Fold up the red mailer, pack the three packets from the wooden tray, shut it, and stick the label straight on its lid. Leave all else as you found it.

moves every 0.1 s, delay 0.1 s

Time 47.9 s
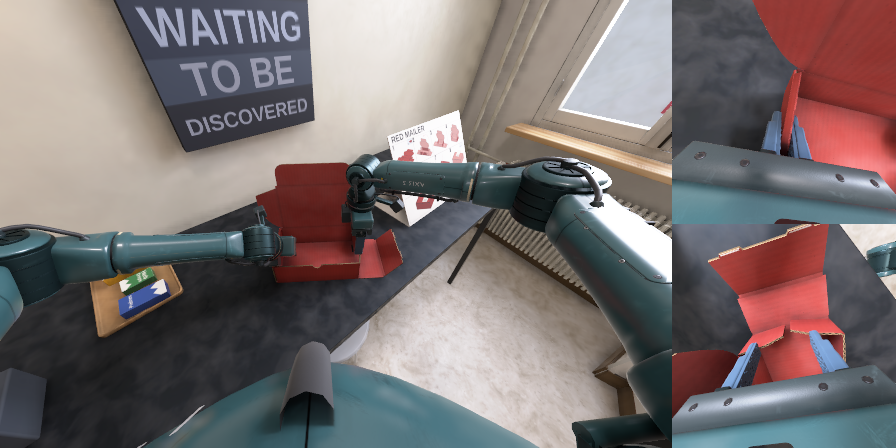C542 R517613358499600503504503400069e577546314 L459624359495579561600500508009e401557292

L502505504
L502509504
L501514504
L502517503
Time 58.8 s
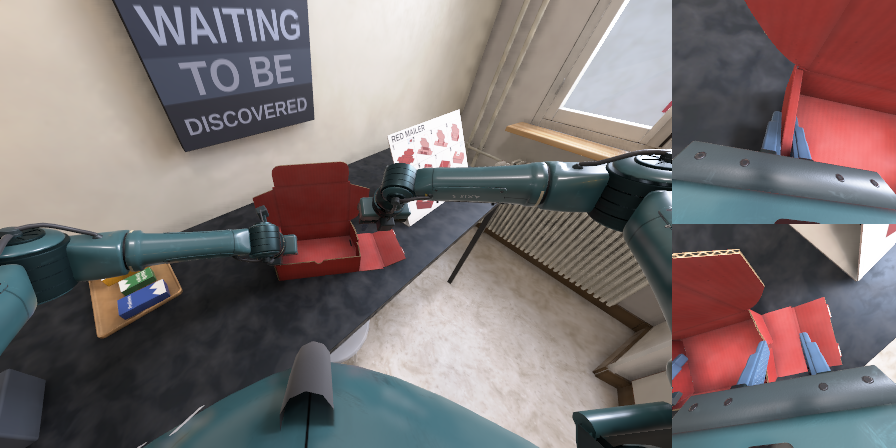C543 R531605364493592538599503509044e597539306 L459626359490581558599501514009e403558292

R532524507475494500500
R526531506478495500500
R516538504486497501500
R508539502
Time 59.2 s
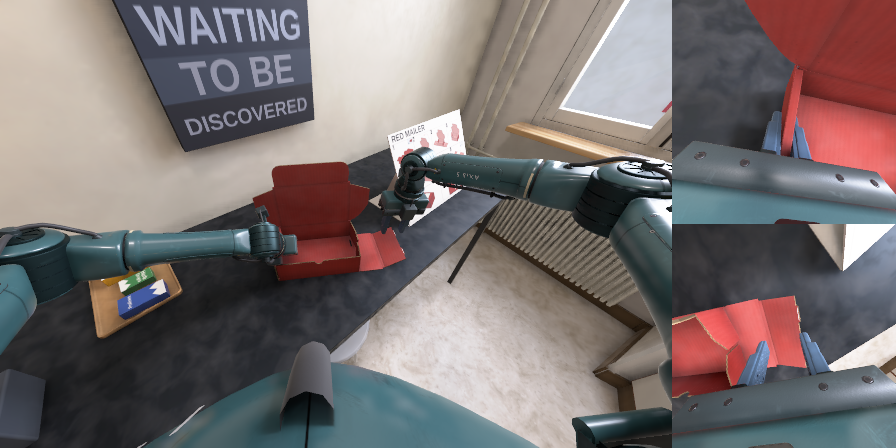C543 R544614367490599502598510516044e593544308 L459626359490581558599501514009e403558292

R503525500
hold
R500501501
hold
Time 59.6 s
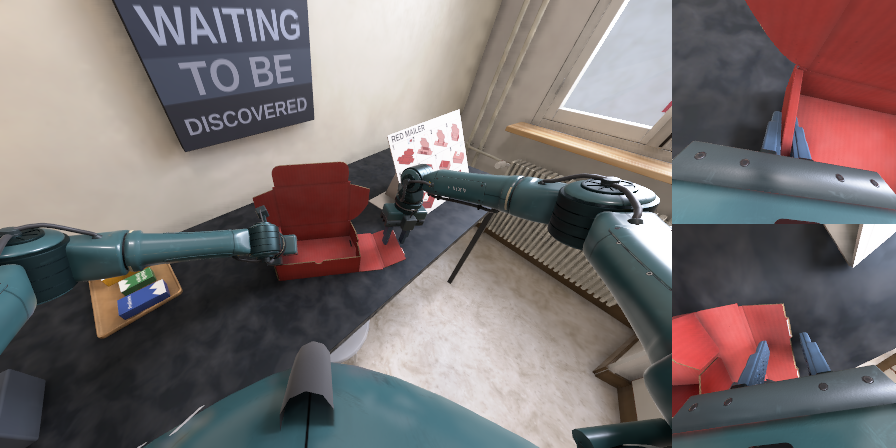C543 R546624367489599497598511516044e591550308 L459626359491581558599501514009e403558292

R500501500
R497500495501501499500
R494500491501502499500
R492499492501502500500
R492498496
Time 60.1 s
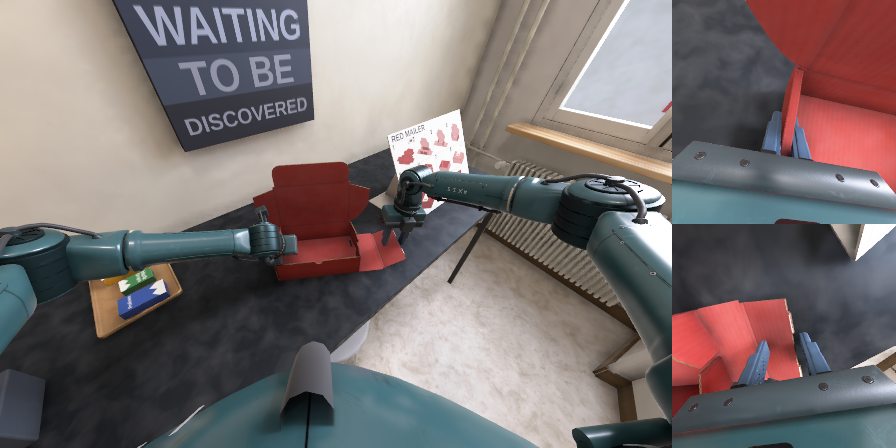C543 R545624366490599498598510515044e592549308 L459626359491581558599501514009e403558292

R494495499
R494493500
R492491499500500500500 L499503500
R491490499
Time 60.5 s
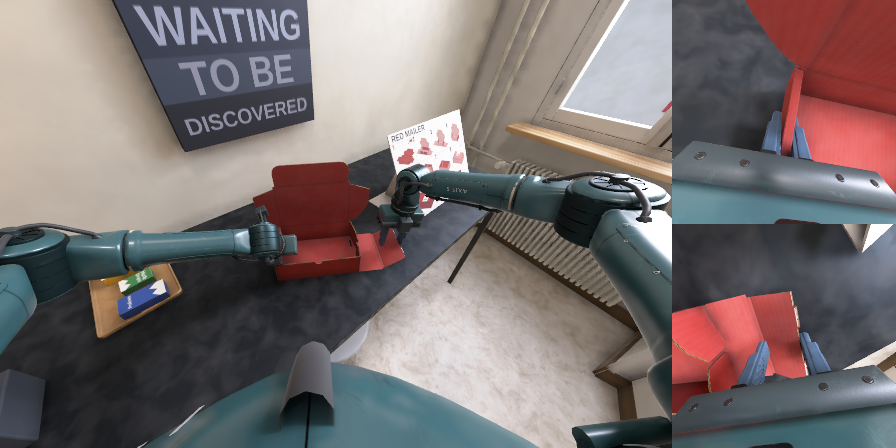C543 R543623364490599499599510514044e592548308 L458626359490581558599501514009e403558292

R489491499500500499500
R489493499500500498494
R487495498500500498500
R486496498500500498488
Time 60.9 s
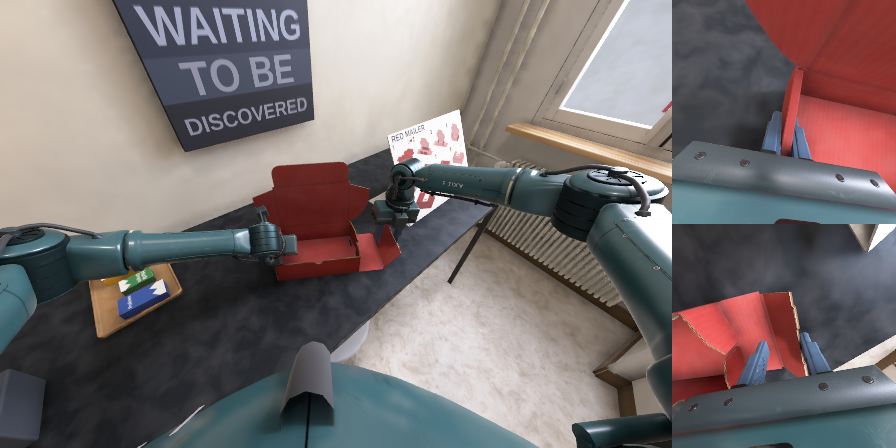C543 R539619364492600499599508513041e590546309 L458626359490581558599501514009e403558292

R486498498501500495500
R486500499501500492493
R487503499502499489500
R489504499502500487500
